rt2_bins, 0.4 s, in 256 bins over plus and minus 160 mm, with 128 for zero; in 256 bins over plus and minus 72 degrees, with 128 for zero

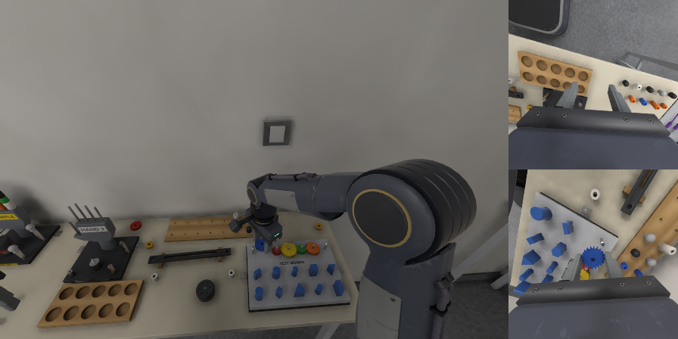R 428 -67 90, 0 0 -100, 85 53 0, 42. L 286 534 152, 0 0 -100, -15 99 0, 57. Base. Camera 58 -7 658, 79 -8 -60, -9 -100 0

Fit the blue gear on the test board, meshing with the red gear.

0 132 120 116 128 128 128 180 128 128 128 128 128 128 123 128 128 128
